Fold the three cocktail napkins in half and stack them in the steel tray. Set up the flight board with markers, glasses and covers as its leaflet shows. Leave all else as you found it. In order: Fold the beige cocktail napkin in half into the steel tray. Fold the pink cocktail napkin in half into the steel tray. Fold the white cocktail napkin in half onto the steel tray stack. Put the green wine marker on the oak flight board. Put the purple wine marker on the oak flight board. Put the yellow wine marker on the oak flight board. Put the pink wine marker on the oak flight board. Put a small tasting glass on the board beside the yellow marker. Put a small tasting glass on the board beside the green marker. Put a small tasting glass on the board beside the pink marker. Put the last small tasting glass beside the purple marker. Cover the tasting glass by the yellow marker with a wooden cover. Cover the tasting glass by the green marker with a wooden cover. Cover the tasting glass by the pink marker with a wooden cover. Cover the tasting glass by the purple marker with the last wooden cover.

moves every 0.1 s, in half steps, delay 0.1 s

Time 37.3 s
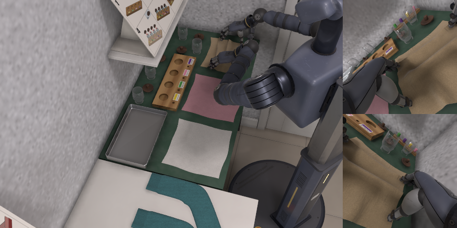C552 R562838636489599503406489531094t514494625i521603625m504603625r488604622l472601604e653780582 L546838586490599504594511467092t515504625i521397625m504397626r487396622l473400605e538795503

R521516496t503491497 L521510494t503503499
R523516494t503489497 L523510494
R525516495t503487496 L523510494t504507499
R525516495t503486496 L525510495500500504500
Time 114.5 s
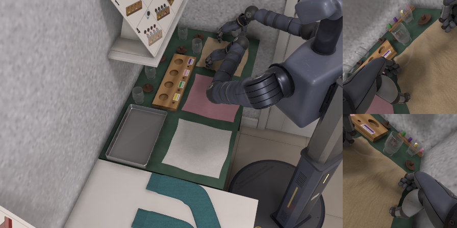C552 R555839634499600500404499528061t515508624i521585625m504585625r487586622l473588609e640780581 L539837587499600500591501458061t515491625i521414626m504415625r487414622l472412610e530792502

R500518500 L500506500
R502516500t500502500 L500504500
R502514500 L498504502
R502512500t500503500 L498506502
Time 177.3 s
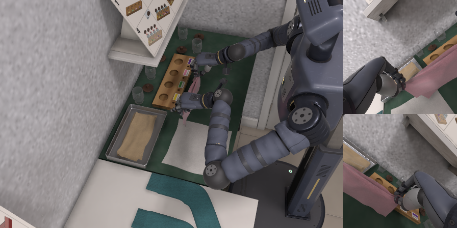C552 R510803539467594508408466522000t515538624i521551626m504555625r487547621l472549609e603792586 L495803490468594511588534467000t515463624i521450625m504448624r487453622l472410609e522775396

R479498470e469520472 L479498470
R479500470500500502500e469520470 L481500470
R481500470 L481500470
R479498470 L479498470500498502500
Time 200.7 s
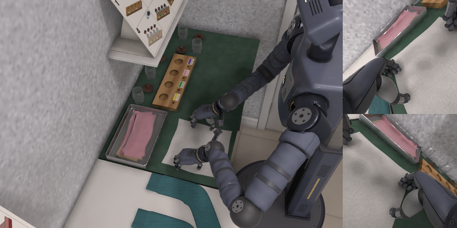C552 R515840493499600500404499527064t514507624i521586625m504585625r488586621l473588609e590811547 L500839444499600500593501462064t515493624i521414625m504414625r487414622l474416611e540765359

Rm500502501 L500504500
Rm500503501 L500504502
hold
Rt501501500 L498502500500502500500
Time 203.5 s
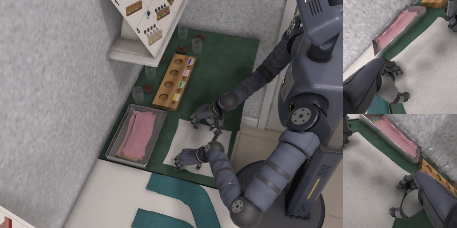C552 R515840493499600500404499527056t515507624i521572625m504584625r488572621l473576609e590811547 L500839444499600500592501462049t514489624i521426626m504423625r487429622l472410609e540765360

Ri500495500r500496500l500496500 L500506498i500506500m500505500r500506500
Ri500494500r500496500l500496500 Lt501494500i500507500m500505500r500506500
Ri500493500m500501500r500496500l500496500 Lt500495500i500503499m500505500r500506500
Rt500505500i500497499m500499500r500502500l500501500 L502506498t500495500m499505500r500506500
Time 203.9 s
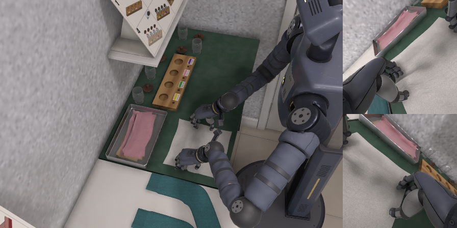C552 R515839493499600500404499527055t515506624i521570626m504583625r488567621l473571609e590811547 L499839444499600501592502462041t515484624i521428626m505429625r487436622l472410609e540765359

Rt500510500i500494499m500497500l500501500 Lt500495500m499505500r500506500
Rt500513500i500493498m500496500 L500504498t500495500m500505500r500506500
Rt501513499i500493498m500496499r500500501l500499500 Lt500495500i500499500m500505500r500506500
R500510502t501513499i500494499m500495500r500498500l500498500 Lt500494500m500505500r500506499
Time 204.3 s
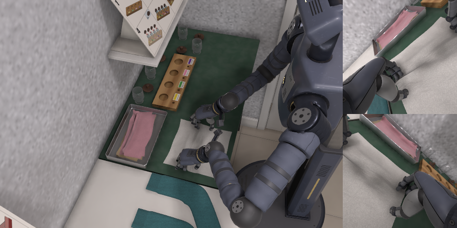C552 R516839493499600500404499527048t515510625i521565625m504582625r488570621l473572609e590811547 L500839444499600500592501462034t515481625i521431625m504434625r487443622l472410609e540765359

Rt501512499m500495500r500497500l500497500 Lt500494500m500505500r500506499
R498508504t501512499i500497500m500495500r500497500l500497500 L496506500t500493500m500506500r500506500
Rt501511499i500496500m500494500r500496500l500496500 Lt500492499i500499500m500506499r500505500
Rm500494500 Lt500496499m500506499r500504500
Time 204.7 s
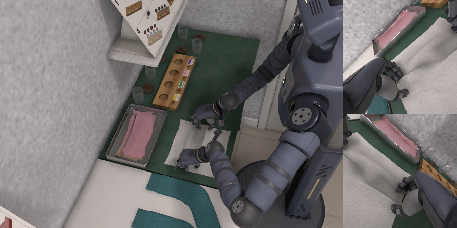C552 R516840493499600500404499527037t515517624i521560624m504579625r488567622l472569610e590811547 L500839444500600500592501462030t515480625i521430625m504440626r487450622l472410609e540765359

Rt500509499i500496500m500494500r500496500l500496500 L496504500m500506500
R498508502t500508499i500496499m500494499r500497500l500496500
Rt500507499m500493499r500496500 L496504500m500505500
Rt500507499i500497499l500497500 Lm500505500
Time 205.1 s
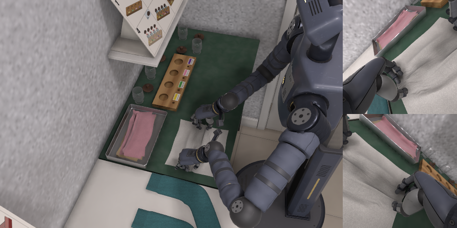C552 R515840493499600500404499527027t515523624i521555624m504575625r488562622l472564610e590811547 L500839444499600500592501462025t515478624i521429625m504447625r487453622l472410609e540765360

R502506502i500498500m500496500r500497500 L500506498m500505500
Rt500506499i500498500m500497500l500498500 Lm500506500
Rt500506499i500498500m500497500r500498500l500498500 Lt501495499i500502500m500501499r500491500
R498506502t500506499i500497500r500498500l500498500 Lt501490498i500504499m501502498
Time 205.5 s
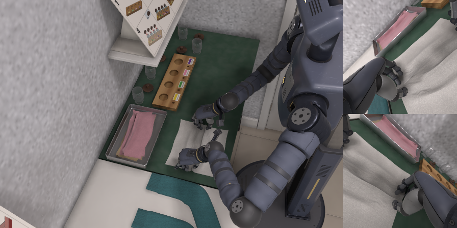C552 R516840493499600499404500527019t515526623i521552624m504570624r488559622l472561610e590811547 L499839445499600500592501461022t515477624i521429625m504451626r487453622l472410609e540766360

Rm500497500r500498500l500498500 L502508496t501488498i500506499m501502498r500493500
Rt501506499i500498500m500497500r500498500l500498500
R500508502i500498500m500496500r500498500l500497500
Rt500503500i500498500r500498500 L502508498t500496499i500502500m500504499r500501500
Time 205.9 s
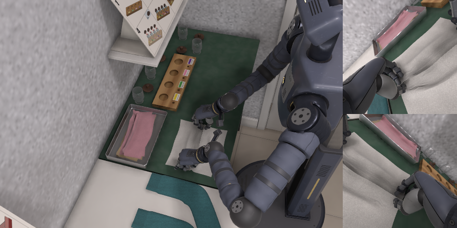C552 R515840493499600500404499527012t516532622i521550624m504568624r488557622l472559610e590811547 L499840444499600500592501461009t516467623i521435624m504451625r488445621l472409609e540766360

Rt500502500i500498500m500497500r500498500
R504508500t500503500i500498500m500497500r500498500l500498500
Rt500503500i500497500m500496500r500498500 Lt500497500i500501500m500504499r500501500
Rt500504499m500495500r500498500l500498500
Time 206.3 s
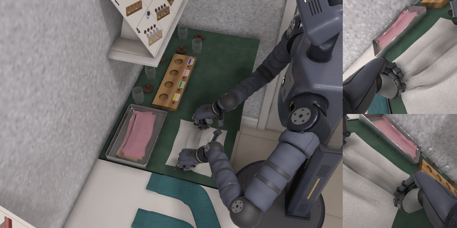C552 R515840493499600500404499527010t516533623i521548624m504567624r488554622l472556610e590811547 L499840444498600500592502461007t516465622i521436624m504451625r488446621l472409609e540766360

Ri499497499r500498500l500498500 Lr500501500
Rt500504499i499497499m500494500r500498500 Lt500496499i500501500m500505499r500502500
Rr500498500l501498500
Li500502500
Rt500503500i500497499m500494499r500498500 Lr500501500
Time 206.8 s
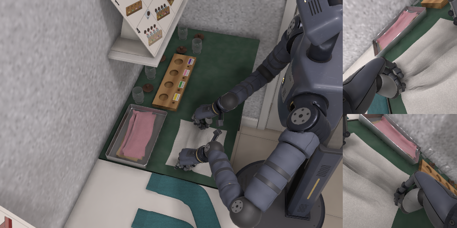C552 R515840493498600500404498527005t515535622i520547624m504565625r488551622l473553610e590811547 L499839445498600500592502461005t515465623i521438624m503452625r488449621l472409609e540766360

Ri500496499l500499500 Lt500496499
Rt501504499l500499500 L504508496r500501500
Ri500496498m500494499r500499500l500498500 Lt500495499
Rr500499500 Li500501500
hold
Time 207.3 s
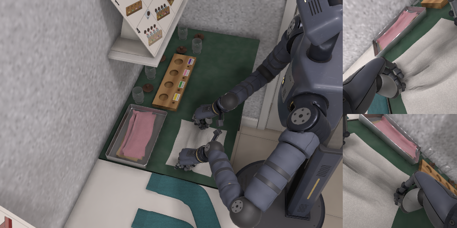C552 R515840493498600500404498527003t515536622i521546624m504563625r488550622l473552610e590811547 L499839445498600500592502461004t515464623i521439624m503452626r488450621l472409609e540766360

Lr500501500
Lt500495499i500501500
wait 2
Lr500501500
hold
Lt500495498
hold
Rt501506498i499495498 L502508496t501493498i500502500m501505498
Lt501492498
L502506496l500501500
R504506500t501506499 Li500501499
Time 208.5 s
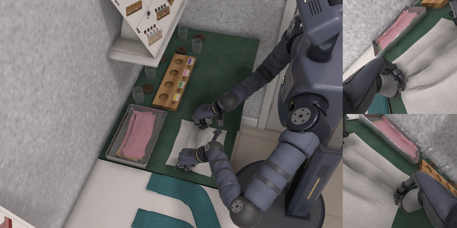C552 R515840493498600500404498527002t515537622i521546624m504562625r488549622l473551610e590811547 L499839445498600500592502461001t516463623i521442624m504452626r488451621l472409609e540766360

Li500501499r500501500
Rm500496500 Ll500501500
R504506500t501506498i499494497m500496499r500499500l500499500 Lt500494498l500502501
Rt501506498m500496499 L502506498
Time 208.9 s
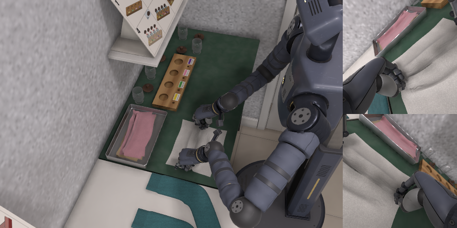C552 R515840493499600500404499527001t515538622i521546624m504561625r488549622l473551610e590811547 L499839444499600500592501461000t516461623i521443623m504451626r488452621l472411609e540766359

hold
Ri499494498r500499500 Ll501499500
Lt500494498l501498499
hold
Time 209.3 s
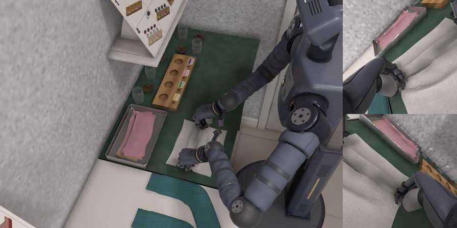C552 R515840493499600500404499527000t515538622i521546624m504559624r488548622l473550610e590811547 L499839444499600500592501461000t516461623i521443623m504451626r488452621l472412610e540766360

Rt502506498l500499500
Rt502507498m500497499r500499500
hold
hold
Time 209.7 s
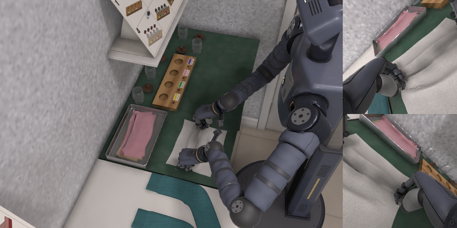C552 R515840493499600500404499527000t514538622i521546624m504558624r488547622l473549610e590811547 L499839444499600500592501461000t516461623i521443623m504451626r488453621l473413610e540766360

Rm500498500
hold
R502502502 L502504498
R502500502t502506499 L502500498t500495498
R502494502 L502496498
R502490500 L500490498
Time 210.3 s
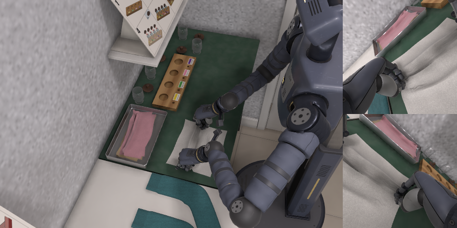C552 R515840493499600500404500527000t514538623i521546624m504557624r488547622l473549610e590811547 L500839444499600500592501462000t517460622i521443623m504451626r488453621l473413610e540765359

R500484500502500502500t502507498m500498500 L498484500502500502500
R500480500 L498480500
R500480498t501502501i500501500m500497501 L498482502
R500488498m500497501 L498490502
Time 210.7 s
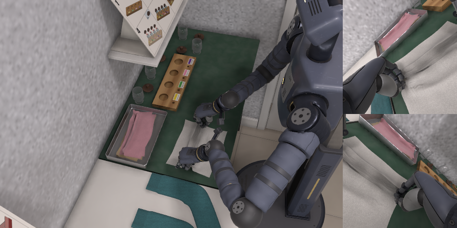C552 R516836493499600501404498527000t514538623i521546624m504555624r488547622l473549610e589811547 L499836444498600501592502462000t517459622i521443623m504452626r488453621l473413610e541764358

Rm500497501
R500500502t501504500i500501500m500497500r500504500l500502500 Lt499497499
R500500500i500501500m500499500l500504500
Rt502503499i500499499
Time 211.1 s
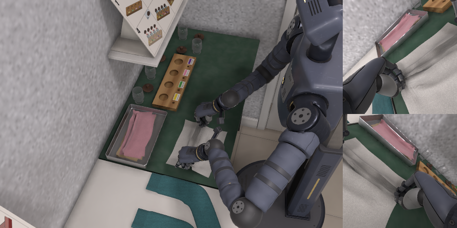C552 R515835493499600501404499527000t514540624i521550625m504551625r488548622l473550610e589811547 L499835444498600501592502462000t517459622i521443623m504452626r488453621l473413610e540764358

R502502498t501498500i500502500m500504500r499506501l499505500
R502504498500500498500t501487501i500512502m500512501r500511500l498513501
R502504498t501478501i501520501m500524501r500522501l498521501
R502504498502500498500t500479500i500522500m500518500r500523500l500522500
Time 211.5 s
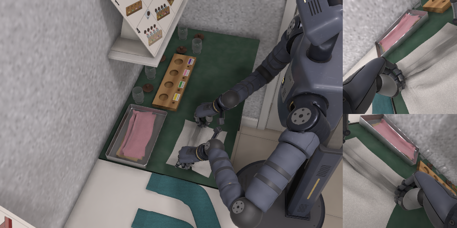C552 R516836493499600501404499527008t515534625i521557626m504559626r487557622l471560610e589811546 L499835444498600501592502462000t517459622i521443623m504453626r488453621l473413610e540764358

R502504498502500498500m500513499r500516499
Ri499509499m500506499r500508499l502508499 Ll500497499
hold
Rt500499500
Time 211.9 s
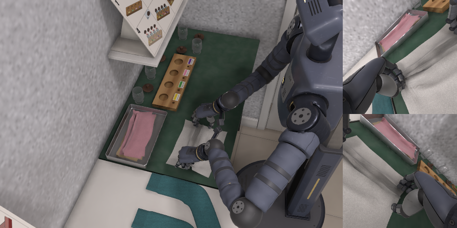C552 R516836492500600502404500527044t515517624i521576626m504576625r487577622l472578610e589811546 L499835444498600501592502462000t517459622i521443623m504453626r488453621l473412610e540764358

hold
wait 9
R500506500
R502514500
R502520502
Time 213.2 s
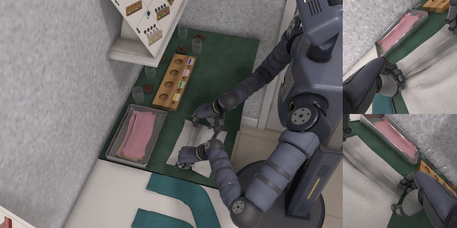C552 R516837492500600502404500527046t515516624i521577625m504577625r487578622l473579610e589811546 L499835444498600501592502462000t517459622i521443623m504453626r488453621l473411609e540764358

R500520502
R502518500
hold
R502506500500500498500
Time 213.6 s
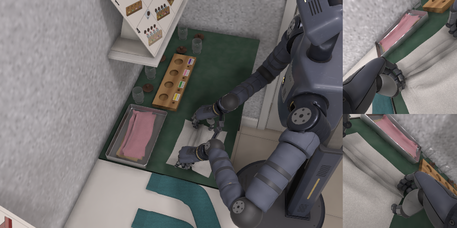C552 R516840492500600501404500527046t514517624i521578625m504577625r487578622l473579610e590812546 L499835444498600501592502462000t517459622i521443623m504453626r488453621l473411609e540764358

Rt501500500
hold
hold
Ri501499500
Rt502499501
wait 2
R500508500
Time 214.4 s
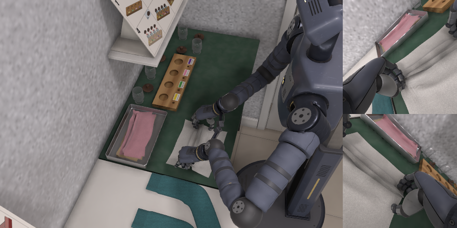C552 R516839493501600501404500527045t514517624i521577625m504578625r487578622l473579610e590812546 L499835444498600501592502462000t517459622i521443623m504453626r488453621l473411609e540764358

R500506500
Ri499500500
Rt502499500m500500501
Ri499501500
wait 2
R502506500
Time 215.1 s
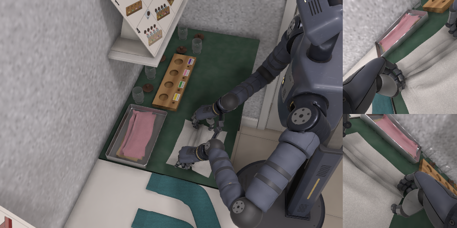C552 R516839493501600502404500527046t515516624i520577625m504577625r487578622l473579610e590812546 L499835444498600501592502462000t517459622i521443623m504453626r488453621l473411609e540764358

Rt503500500
Ri501500500
hold
Rm500501500
Rt501505500i500495500m500495500r500495500l500497500
Rt500505500
Ri500495500r500495500
R502504500t500505500i500495500m500499500r500495500l500497500
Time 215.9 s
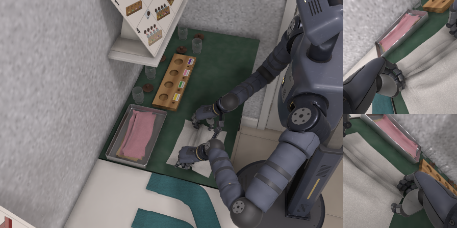C552 R516839493500600502404500526041t515518625i521573625m504576626r487574622l473577610e590812546 L499835444498600501592502462000t517459622i521443623m504453626r488453621l473411609e540764358

Rt500505500i500495500r500495500l500497500
R502506500t500505500i500495500r500495500l500497500
Rt500505500i500495500r500495500l500496500
Rt500506500i500495500m500499500r500495500
